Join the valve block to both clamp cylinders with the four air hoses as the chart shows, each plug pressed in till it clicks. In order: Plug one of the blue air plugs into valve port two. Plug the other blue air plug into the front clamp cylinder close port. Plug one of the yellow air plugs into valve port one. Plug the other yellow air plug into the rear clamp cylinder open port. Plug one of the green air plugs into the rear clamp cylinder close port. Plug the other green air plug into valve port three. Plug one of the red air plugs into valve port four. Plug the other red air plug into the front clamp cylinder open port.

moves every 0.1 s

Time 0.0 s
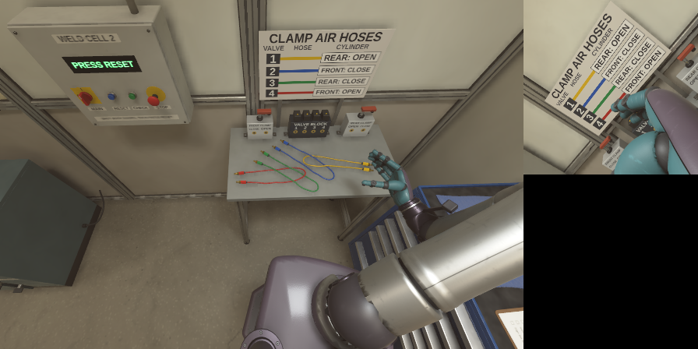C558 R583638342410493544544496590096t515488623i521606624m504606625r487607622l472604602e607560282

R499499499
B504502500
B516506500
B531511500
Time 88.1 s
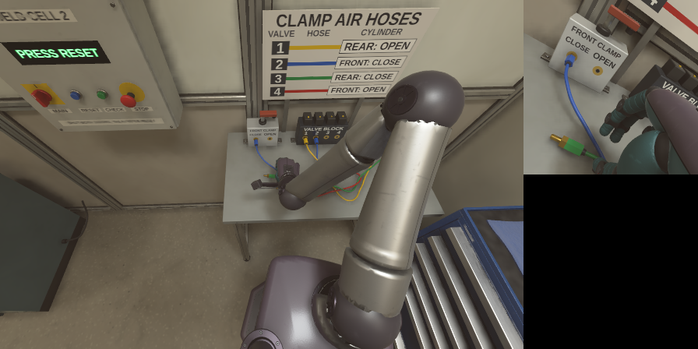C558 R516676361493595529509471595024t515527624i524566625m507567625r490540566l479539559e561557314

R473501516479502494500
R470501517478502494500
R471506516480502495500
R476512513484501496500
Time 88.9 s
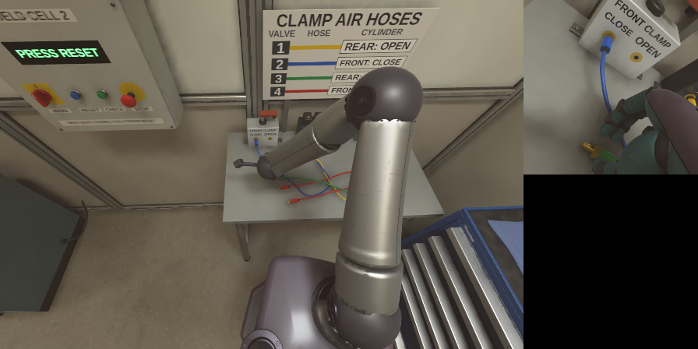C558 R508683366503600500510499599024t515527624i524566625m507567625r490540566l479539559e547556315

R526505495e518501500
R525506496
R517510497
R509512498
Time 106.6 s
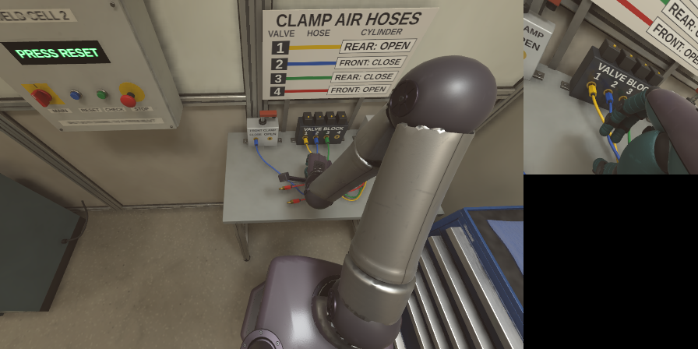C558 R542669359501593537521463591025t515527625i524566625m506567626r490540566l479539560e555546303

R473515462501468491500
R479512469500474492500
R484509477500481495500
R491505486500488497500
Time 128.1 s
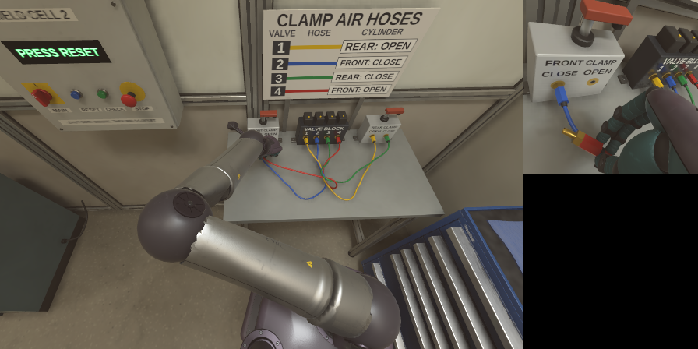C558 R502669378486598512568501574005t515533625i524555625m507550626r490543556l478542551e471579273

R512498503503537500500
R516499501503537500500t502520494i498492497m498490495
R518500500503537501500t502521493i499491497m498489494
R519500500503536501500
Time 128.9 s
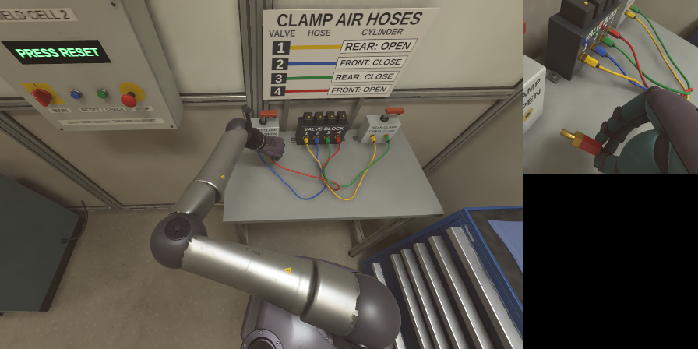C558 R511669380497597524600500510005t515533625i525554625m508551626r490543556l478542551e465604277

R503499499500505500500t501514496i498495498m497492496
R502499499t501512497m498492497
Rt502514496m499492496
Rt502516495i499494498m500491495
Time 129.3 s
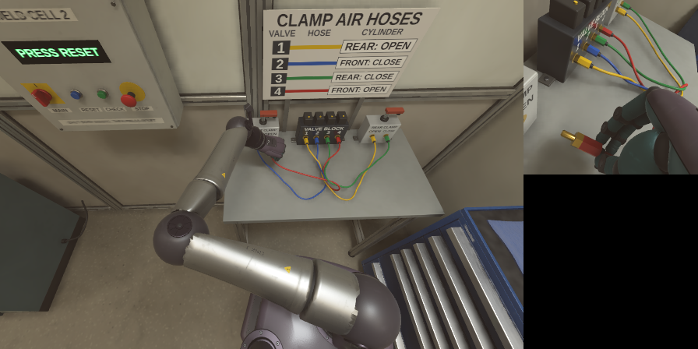C558 R511669380499597524600500505006t514532625i524554625m506551627r490543556l478542551e465604278

Rt502518495i498493498m499490495
Rt502520494m499489495
Rt502522493i498491497m498488494
Rt502523492
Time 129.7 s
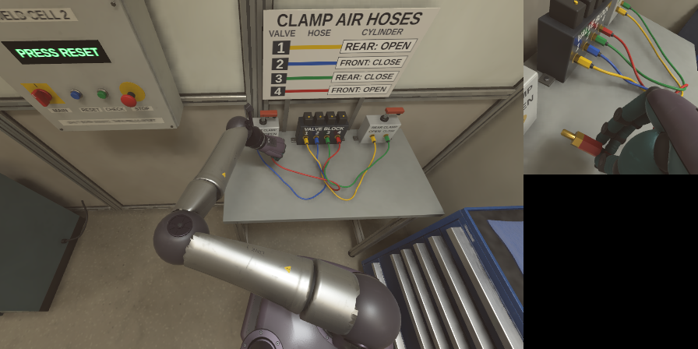C558 R511669380499597524600500505005t515533625i524554626m507551627r490543556l478542551e465604278

Ri498490496m498487493
hold
hold
hold
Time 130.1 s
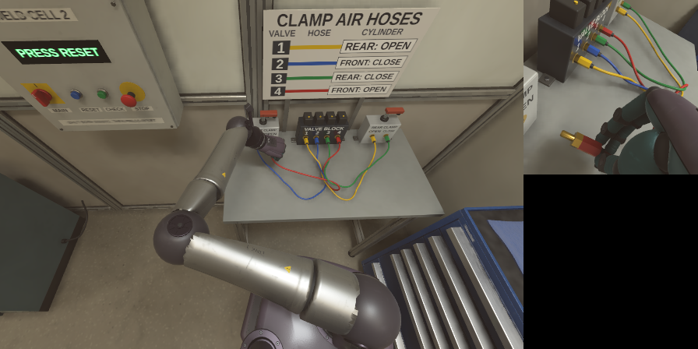C558 R511669380499597524600500505005t515533625i524553626m507551627r490543556l478542551e465604278

hold
hold
hold
hold
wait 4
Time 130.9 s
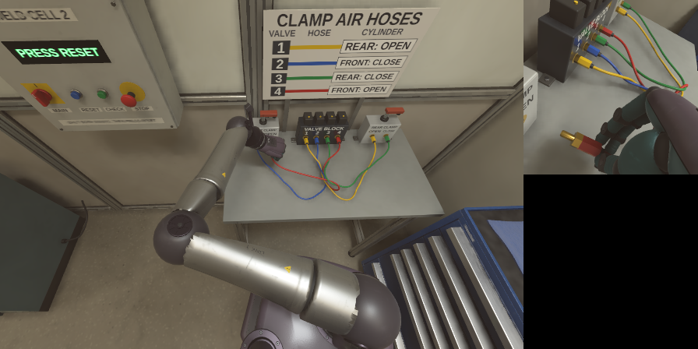C558 R511669380499597524600500505005t515533625i524553626m507551627r490543556l478542551e465604278

R500503503497502500500
R500508509493504500500
R500515516489506500500
R501519521486507500500t502518495i498493498m498490495
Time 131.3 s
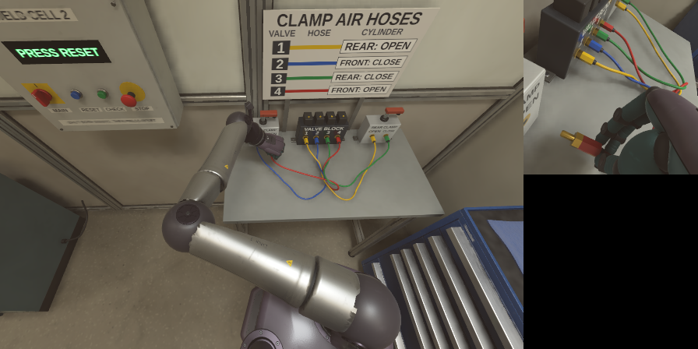C558 R511672383500599516600500501005t515533625i524553626m507551627r490543556l478542551e467605284

R501517522487506500500t501513496i499495498m499492496
R501513521490504501500
R501507514
hold
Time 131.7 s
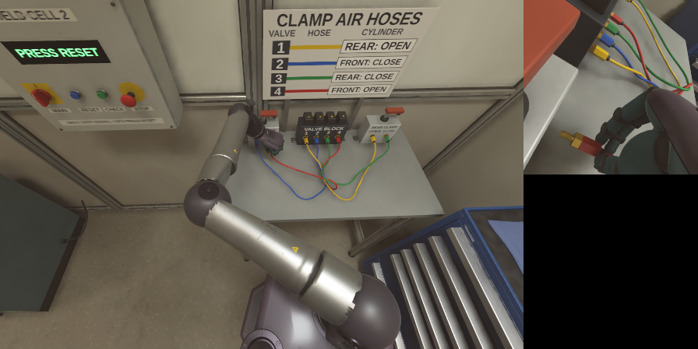C558 R511677388500600505600500497005t515532625i524554626m508551627r490543556l478542551e474608297

hold
hold
Rt501516496m498491496
Rt501518495i498494498m498490495
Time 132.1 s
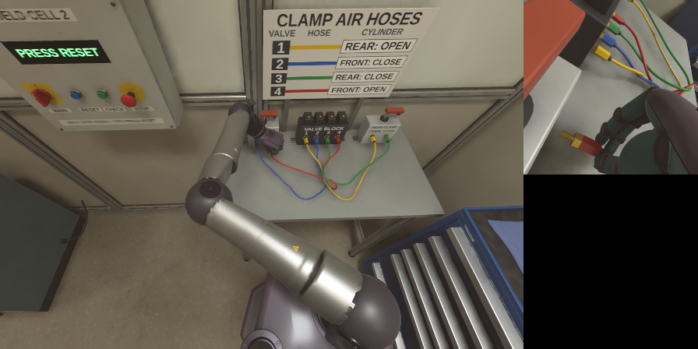C558 R511677389500600505600500497005t515532625i524554626m508551627r490543556l478542551e474608298

Rt502519494i498493497m498489495
Rt502521493i498492497m498488494
R500499501t502522493i498491497
R500499505t501523492i498490496m496488493
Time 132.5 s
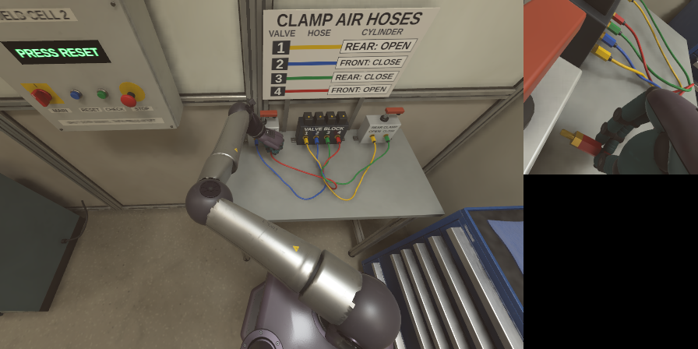C558 R511677390500600505600500497005t515532626i524554626m509551627r490543556l478542551e474608298

R500500508e505507508
R500500509
R500499508m499487493
R500499507t503522493i497492497m501488494
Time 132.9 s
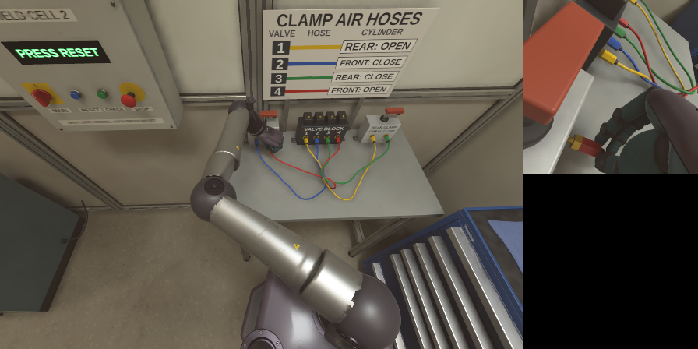C558 R511677393500600505600500497004t515532626i525553625m508551627r490543556l478542551e476610300

R500499507t503523492m499487493
R500499507m496488494
R500498509
R500497511
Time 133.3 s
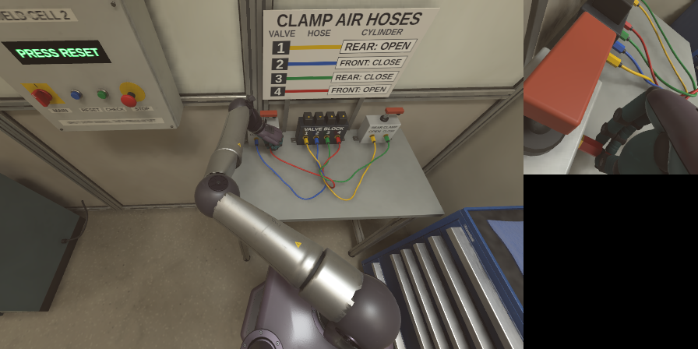C558 R511677395500600505600500497005t514533625i524553626m506551627r490543556l478542551e478611303

R499497514m499487493
R498498515501500500500
R498498517
R498498518
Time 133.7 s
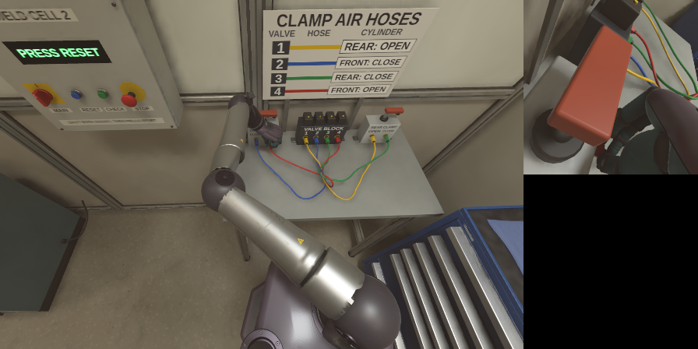C558 R510677399500600504600500496005t512533625i524554626m504551627r490543556l478542551e480611307

R498498516
hold
R499498508
R500498502
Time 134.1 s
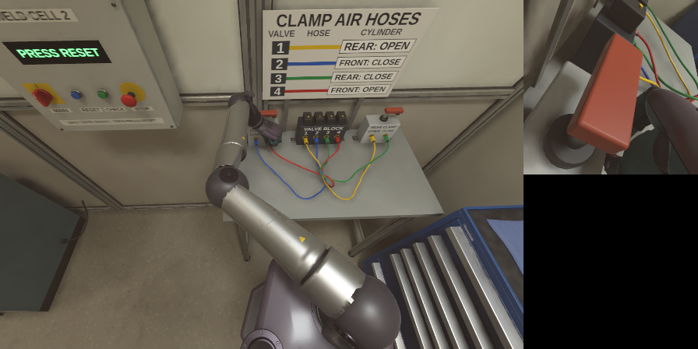C558 R510677401500600504600500496004t504534624i524554626m504552628r490543556l478542551e482612310

R500498496
R501498492
R501498492
hold
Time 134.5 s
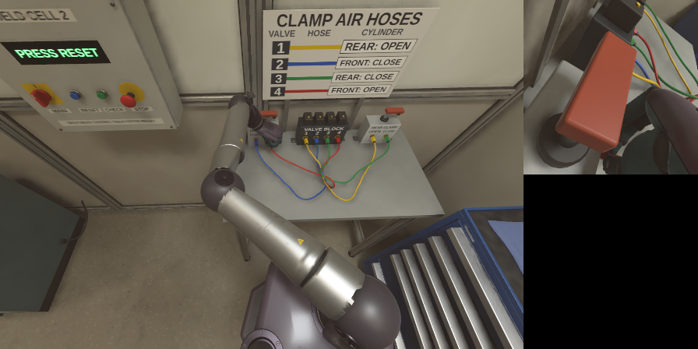C558 R511677398500600506600500496004t505534624i524554626m504552628r490543556l478542551e480611306

hold
R500499494
R500499495
hold
Rt511521494
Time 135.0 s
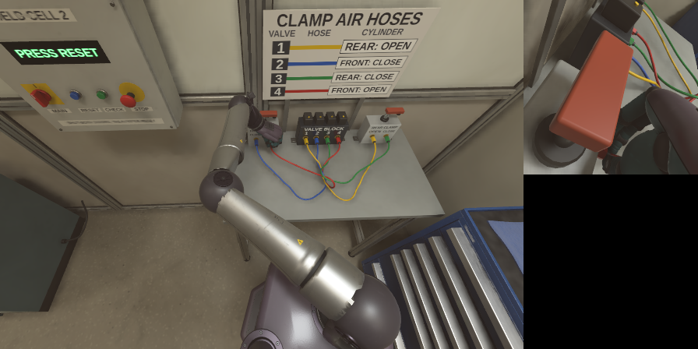C558 R511677398500600506600500496004t506534624i524554626m505552628r490543556l478542551e480611305

R500499496t510513496i499497498m501493495r500499502l500499501
R500499497t510499500i501510501m501508498r500498506l501498505
Rt509491500i500514499m501516499r500497507
R500495498t507489500i500514499m501517498r500499507l500499504
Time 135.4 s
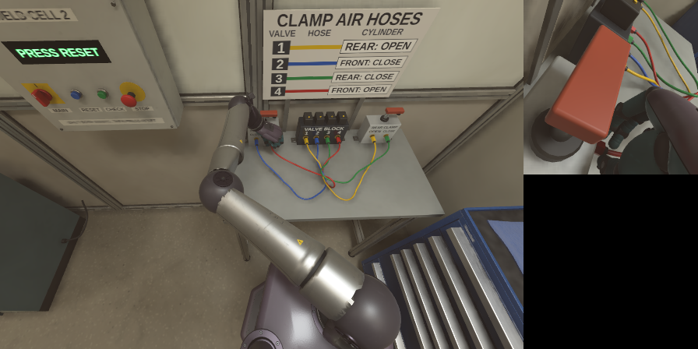C558 R510677398500600506600500496018t514530624i524564626m506563626r490540562l479540556e480611306

R501485497t505489500
R501473492t501496500i500503500m500504499r500500502l500500502e494489490
R501459481503499500500r500500502
R501452469507498501500t499501500m500499500l500500502
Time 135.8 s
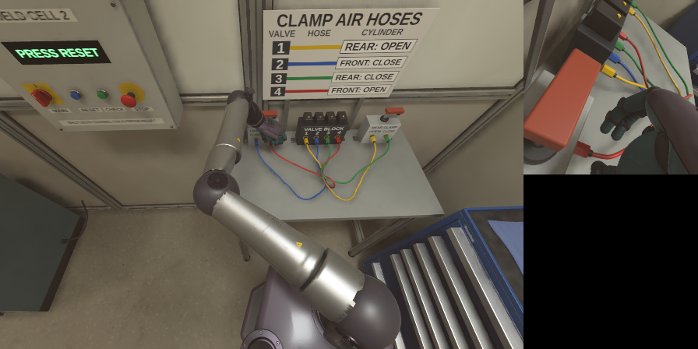C558 R511670396500600506600500497031t516523624i524569625m506570625r490540565l478540558e478607302

R501453454512497502500
R502458443517496504500
R502464436519496504500e468472411
R503469437519496504500l501499501e476478412
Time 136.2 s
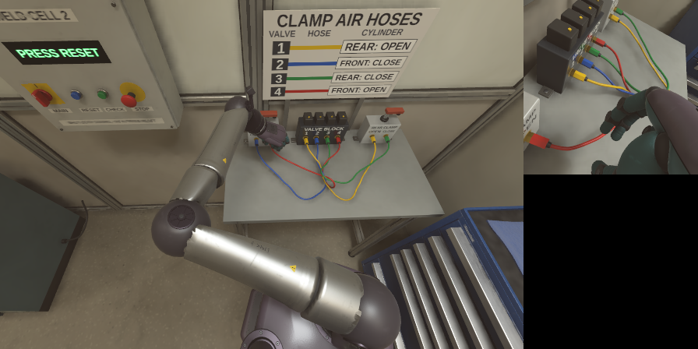C558 R511655379494597525600505502030t515524624i524569625m506570625r490540566l478540559e467596280

R503476447516496503500e484486425
R503482460513497502500
R503489476
hold
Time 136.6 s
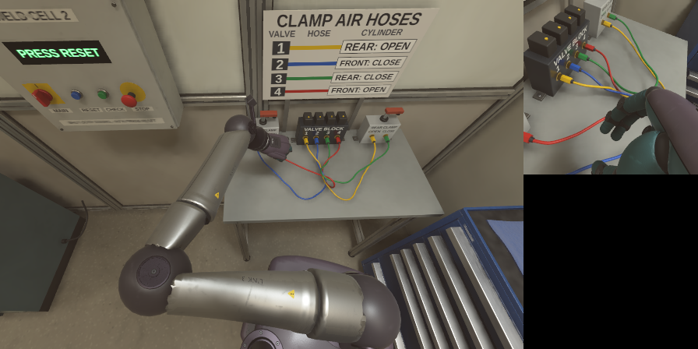C558 R511649367491592538600507507030t515524624i524569625m506570625r490540566l479539560e464592259

hold
hold
hold
hold
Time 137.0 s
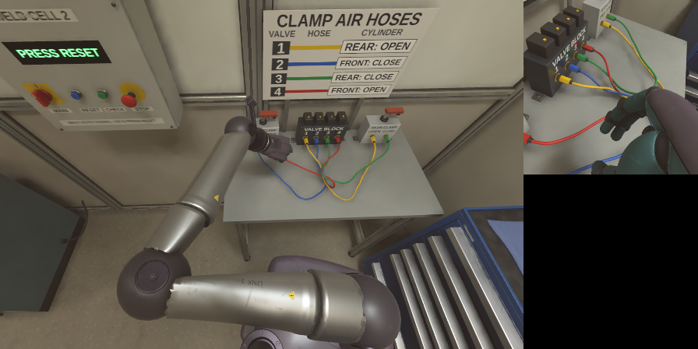C558 R511649367491592538600507506030t515524624i524569625m506570625r490540566l479539560e463592258

hold
hold
hold
hold
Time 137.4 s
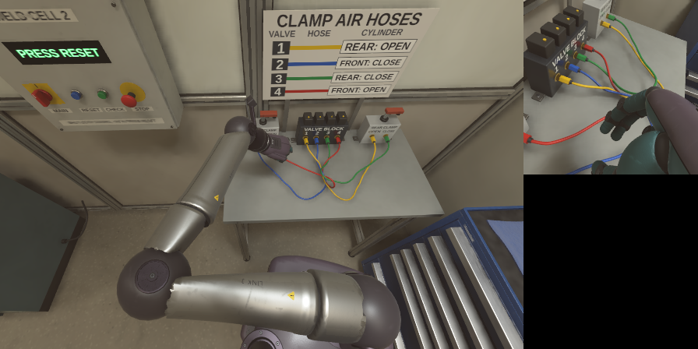C558 R511649367491592538600507506030t515524624i524569625m506570625r490540566l479539560e463592258

done
